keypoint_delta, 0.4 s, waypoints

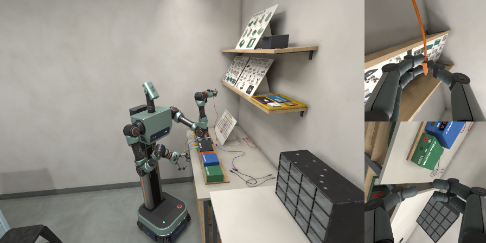R -21 777 1178, 78 61 15, 46 -71 53, 24, tips 0 -21 130, 12 20 131, -12 20 131. L 262 382 1706, 62 5 78, -74 -30 61, 3, tips 0 11 145, 12 -9 146, -12 -9 147. Base. Camera 1800, -3 35 93, 100 8 0

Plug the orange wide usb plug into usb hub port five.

R497504502501502496504495501t500500500i500500500m500499500 L502496505498503500491503507t500487494i500510496m500511495 B500500500
